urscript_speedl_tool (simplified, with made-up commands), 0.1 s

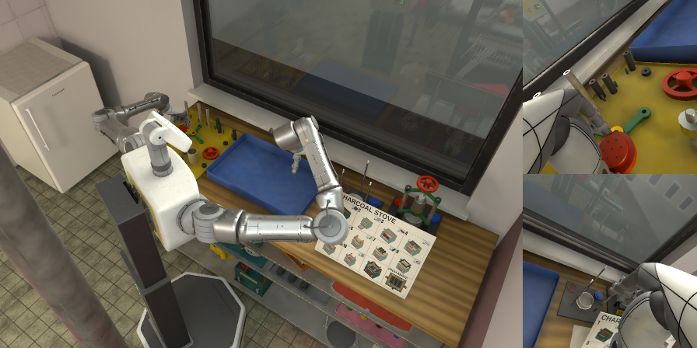R 156 1152 1107, 0 100 0, 82 0 57, 104, tips 9 -10 133, 25 112 135, 7 113 135, -11 113 131. L -445 1550 1759, 5 99 -12, -90 0 -43, 32, tips 13 -16 134, 17 -81 135, 7 -48 69, -11 -46 61. Base. Camera 2407, -1 74 67, 100 1 0

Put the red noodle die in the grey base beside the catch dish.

right: speedl(in_tool([0.000, 0.000, 0.000, 0.00, 0.00, 0.00]), a=5)
right: rq_move(0)
right: set_thumb([0.000, 0.000, 0.000])
right: set_index([0.000, 0.000, 0.000])
right: set_middle([0.000, 0.000, 0.000])
right: set_ring([0.000, 0.000, 0.000])
left: speedl(in_tool([0.152, -0.179, -0.083, 0.04, 0.01, -0.09]), a=5)
left: rq_move(213)
left: set_thumb([0.000, 0.000, 0.000])
left: set_index([0.000, 0.000, 0.000])
left: set_middle([0.000, 0.000, 0.000])
left: set_ring([0.000, 0.000, 0.000])
set_base([0.000, 0.000, 0.00])
